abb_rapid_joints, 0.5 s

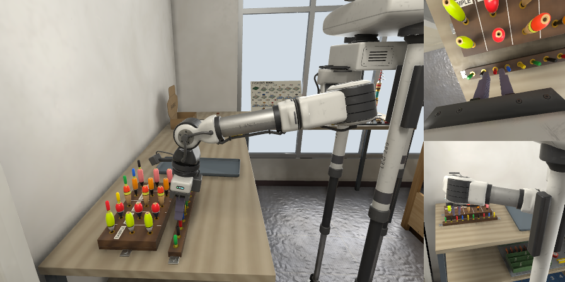R joints -75 98 103 85 83 68 -7, 761 315 70, 17 0 -99, -4 -100 0, 21. Torso joints 618. Base. Camera 657 866 457, 2 -95 -32, -100 -2 -2
MoveAbsJ [-74.5,97.7,102.7,85.3,82.6,68.3,-7.1], vmax, fine, tool0;
g_MoveTo 21.1;
Set_torso [617.7];
Set_base [0.0,0.0,0.0];

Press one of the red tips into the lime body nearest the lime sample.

MoveAbsJ [-74.0,95.6,104.6,84.8,84.4,66.3,-6.9], vmax, fine, tool0;
Set_base [-0.2,0.1,0.0];
